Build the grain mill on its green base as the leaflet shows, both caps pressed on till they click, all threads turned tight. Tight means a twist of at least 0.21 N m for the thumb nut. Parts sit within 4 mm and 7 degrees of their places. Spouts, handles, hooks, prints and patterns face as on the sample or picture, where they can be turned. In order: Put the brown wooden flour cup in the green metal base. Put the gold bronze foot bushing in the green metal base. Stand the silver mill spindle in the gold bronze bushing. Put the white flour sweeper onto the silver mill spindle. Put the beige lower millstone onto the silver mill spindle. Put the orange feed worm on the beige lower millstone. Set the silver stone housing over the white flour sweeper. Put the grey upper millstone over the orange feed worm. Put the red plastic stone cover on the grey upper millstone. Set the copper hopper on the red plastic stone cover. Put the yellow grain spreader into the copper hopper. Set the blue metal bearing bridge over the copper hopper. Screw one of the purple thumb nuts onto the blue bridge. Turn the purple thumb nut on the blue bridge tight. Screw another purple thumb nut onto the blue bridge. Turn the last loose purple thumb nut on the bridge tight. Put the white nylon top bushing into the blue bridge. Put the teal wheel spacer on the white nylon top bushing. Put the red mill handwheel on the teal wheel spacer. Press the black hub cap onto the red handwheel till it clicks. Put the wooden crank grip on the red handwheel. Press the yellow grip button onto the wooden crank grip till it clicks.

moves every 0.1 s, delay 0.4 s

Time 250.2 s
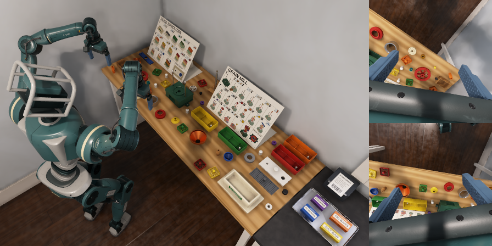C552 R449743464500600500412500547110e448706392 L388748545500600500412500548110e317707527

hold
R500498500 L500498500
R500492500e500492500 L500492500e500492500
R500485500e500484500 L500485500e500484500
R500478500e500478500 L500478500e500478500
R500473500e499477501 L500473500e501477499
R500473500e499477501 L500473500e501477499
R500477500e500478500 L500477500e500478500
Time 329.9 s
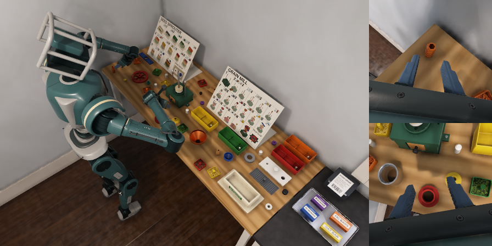C552 R472807520527583550588500453058e489761425 L385822623435571526536499593040e351754600

L487514505
L490511503
L491509503
L495506502
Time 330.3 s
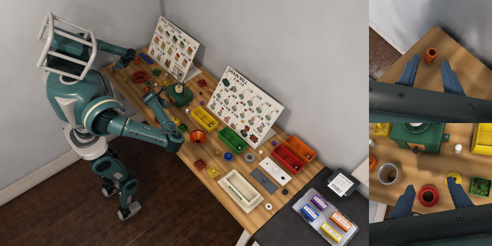C552 R472807520527583550588500453058e489761425 L378829625435571526536500593040e348755600

L498502501
hold
L500500500500500500460
hold
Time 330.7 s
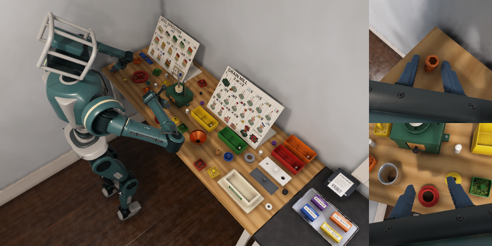C552 R472807520527583550588500453058e489761425 L373834627434571526537500593040e346757599

hold
hold
hold
hold
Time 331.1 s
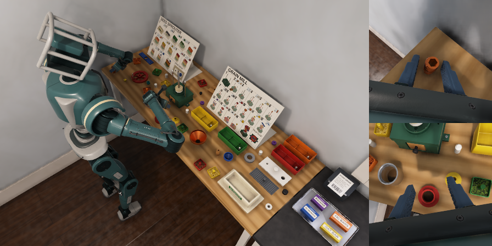C552 R472807520527583550588500453058e489761425 L373834627434571526537500593038e346757599

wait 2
L501488499
L505477497500501500500
L519471489500507499500
L535473480500515500500
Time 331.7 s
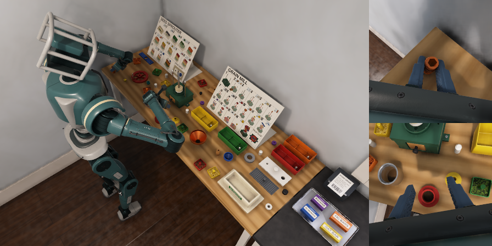C552 R472807520527583550588500453058e489761425 L373834627434571526537500593021e346757599

L547473473500520501500
L552474469500522501500e530492500
L553473468500523500500e533490499
L553473468500523500500e538486497
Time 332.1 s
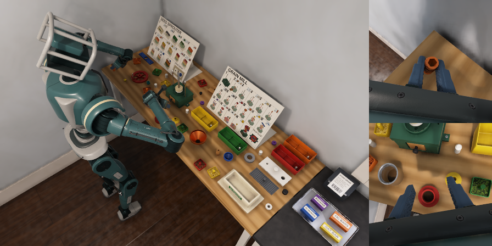C552 R472807520527583550588500453058e489761425 L376827625436571529541500591021e345754600

L554473468500522500500e544475495
L555473468500522500500e550463491
L554473467500522500500e550460486
Re500499500 L554473467500523500500e546462481
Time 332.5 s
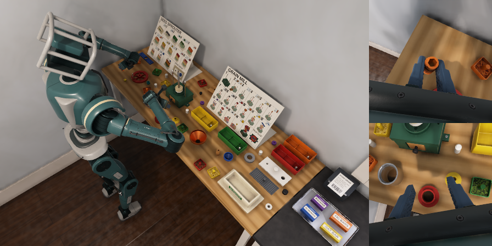C552 R472807520527583550588500452058e489761425 L396816613448571547567499575021e356751600

L554473467500523500500e542467478
L555473467500522500500e535475478
L555473466499522500500e532483477
L555474466499523500500e529484476
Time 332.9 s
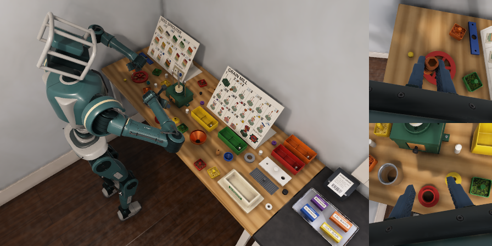C552 R472807520527583550588500453058e489761425 L422803598468570563589499546021e380734594

L555473466500523500500
L555473465500523499500
L555473465500523499500
L555473465500523499500
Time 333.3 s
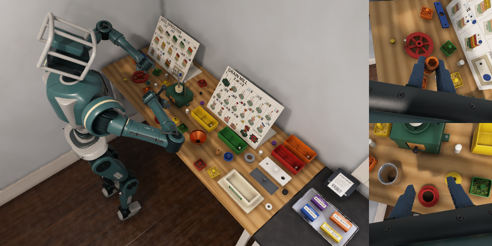C552 R472807520527583550588500453058e489761425 L441793585487571569598500519021e391727587

L553474466500522500500
L550476467500520500500
L539481474500516499500
L527487482500512499500
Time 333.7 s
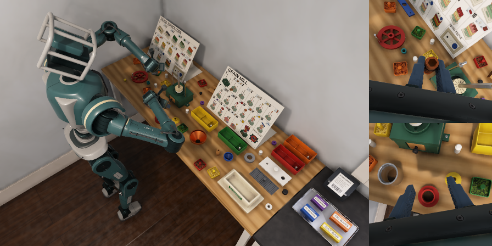C552 R472807520527583550588500452058e489761425 L464782571510571570599500486021e402721576

L514493492
L505498498500502500500
hold
hold
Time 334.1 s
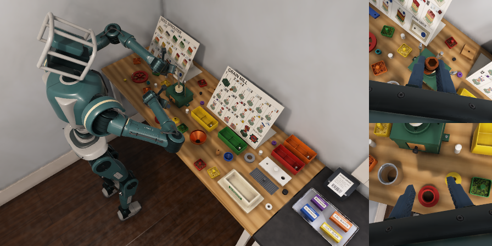C552 R472807520527583550588500452058e489761425 L484772557529571565591500459021e409718565

hold
hold
hold
hold
hold
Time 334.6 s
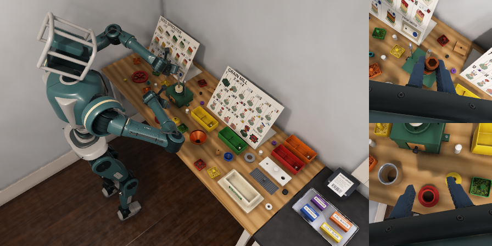C552 R472807520527583550588500453058e489761425 L488771555533570563589500454021e410718564

L504501511
L509501521
L512502526
L512503523
L508506515
L503508506
L501510501
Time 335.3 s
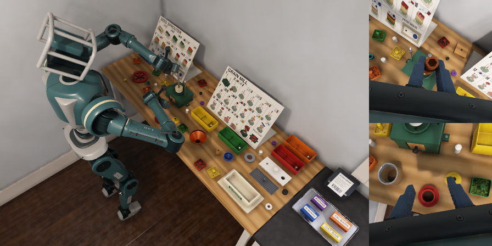C552 R472807520527583550588500453058e489761425 L490771561532571563589500454021e409719565

L500511500
L500512500
L500511499
L500506499
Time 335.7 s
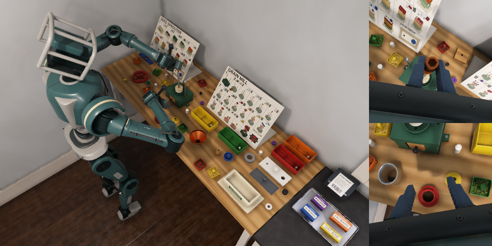C552 R472807520527583550588500453058e489761425 L493774566532571563589500454021e410721566

hold
L500500500
hold
L500502500
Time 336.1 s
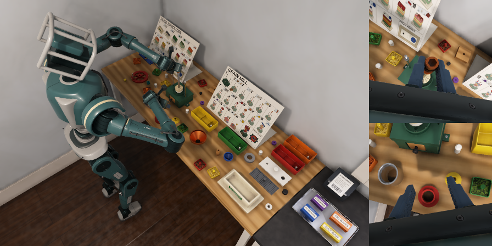C552 R472807520527583550588500453058e489761425 L493778566532571563589500454021e410723566

L501508501
L501517501
L501528501
L501536501
L500542500e503519496
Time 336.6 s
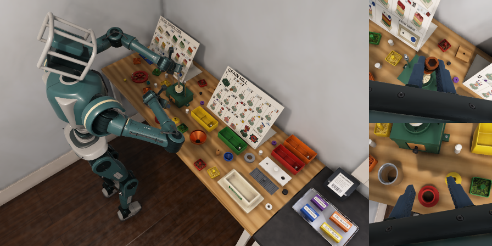C552 R472807520527583550588500453058e489761425 L493779566532571563589500454021e410723566

L500545500
L500542500
L500537500
L500526500
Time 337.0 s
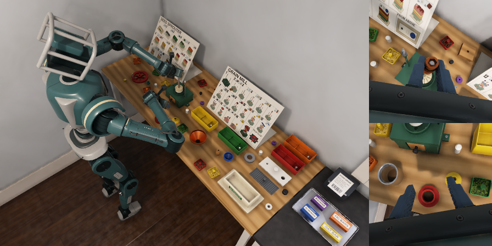C552 R472807520527583550588500453058e489761425 L493789566532571563589500454021e411729565

L500517499
L500508500
L500502500500500500510
L499501500499500500509
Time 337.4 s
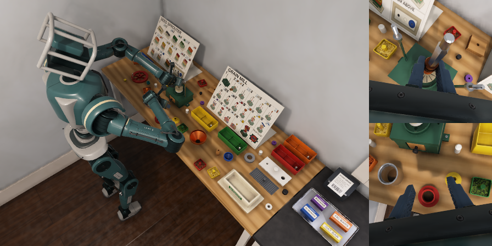C552 R472807520527583550588500453058e489761425 L493807566532571563589500454021e413739562

hold
L500500500500500500500
hold
L500500500
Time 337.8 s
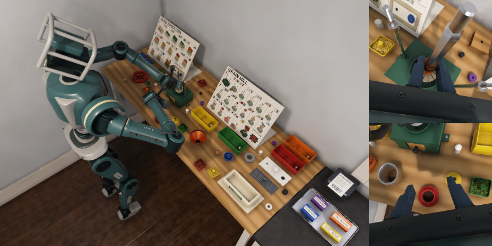C552 R472807520527583550588500453058e489761425 L493811566533570563589500454026e413741561

hold
hold
L497492493
L494486488
